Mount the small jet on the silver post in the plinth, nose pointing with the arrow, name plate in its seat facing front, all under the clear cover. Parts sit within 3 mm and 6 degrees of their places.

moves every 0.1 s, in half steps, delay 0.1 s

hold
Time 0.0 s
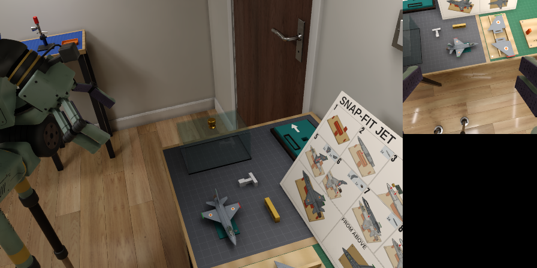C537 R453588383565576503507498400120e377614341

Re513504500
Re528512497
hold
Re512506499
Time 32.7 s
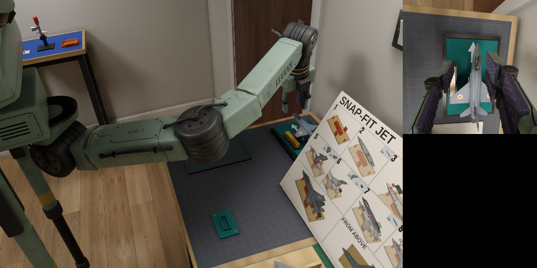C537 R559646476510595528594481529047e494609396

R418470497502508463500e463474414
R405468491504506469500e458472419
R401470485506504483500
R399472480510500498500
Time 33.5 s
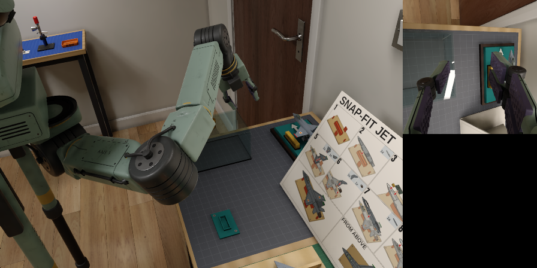C537 R519633469527588538591463520056e478603364

R408486460525486556500
R423494466523488550500
R446506479517490539500
R467510489511492525500
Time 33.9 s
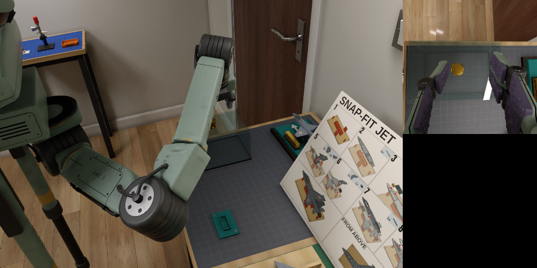C537 R501631461494584553597493523056e472616354

hold
R496502498
R497500501499500502500
hold
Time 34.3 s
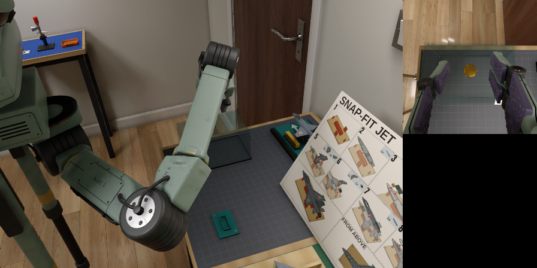C537 R498632461486582556597499526056e472621353

hold
R498518508496500500484
R496538518494500499500
R498544514498500499500
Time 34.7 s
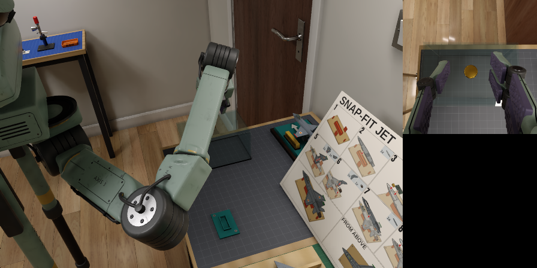C537 R498635462486583554597500525054e472621353

R500540504504500500500
R501534498506500501500
R500524500
R500514500
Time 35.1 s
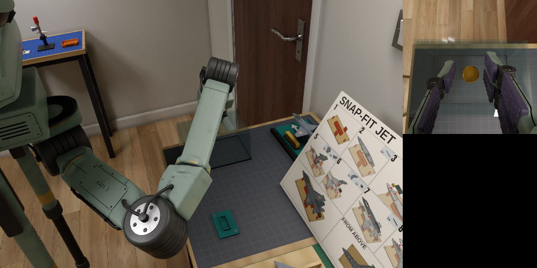C537 R498643463485582556597500525040e472627353

hold
hold
R500500500500500500476
hold
hold
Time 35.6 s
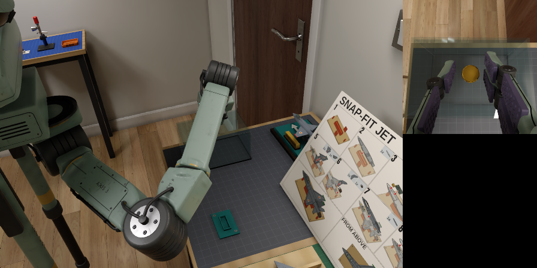C537 R498644463486582556597500525040e471628352

hold
hold
hold
hold
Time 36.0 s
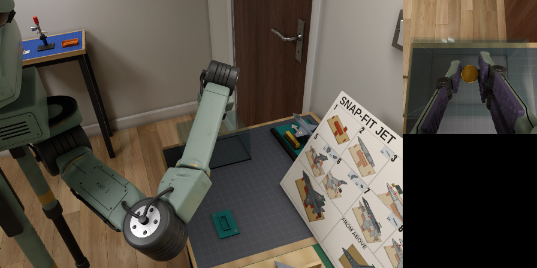C537 R498644463486582556597500525023e471628352

hold
R500500500500500500490
hold
hold
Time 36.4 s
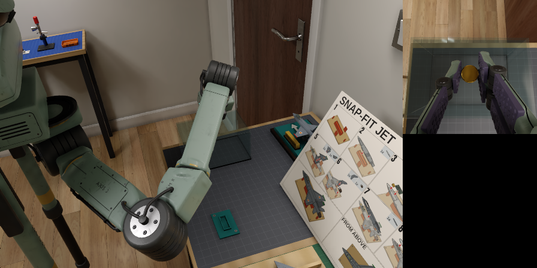C537 R498644463486582556597500525023e471628352

hold
hold
R502478501500502500500
R505454503500508500500
R520444509500524500500
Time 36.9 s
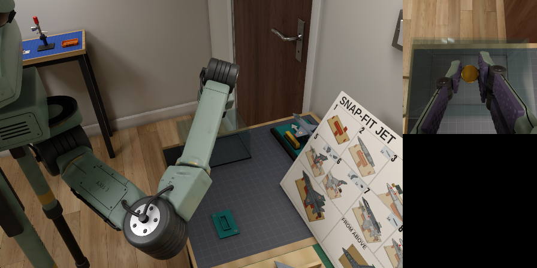C537 R498642463486582556597500524023e472627353

R536442517500540500500
R552448520500548500500
R564450523501550498500
R575454524501550498500
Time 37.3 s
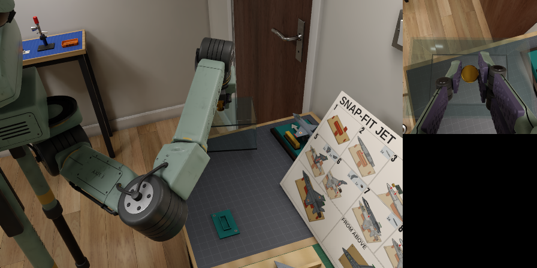C537 R507630467503582557600500494023e472615354

R583456521502550501500
R593456519502550501500
R593458514501546498500
R595458509499546497500
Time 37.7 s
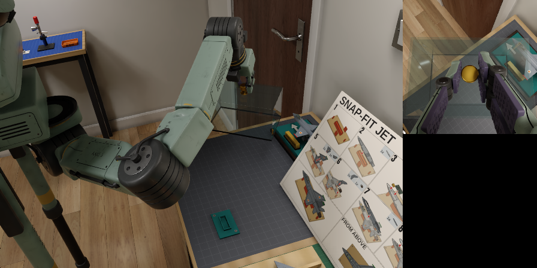C537 R526621471523582553591501458023e474601360

R596460503501546498500
R597462496501548498500e524478549
R595466491501548498500e535502554
R594472488501550498500e532500555
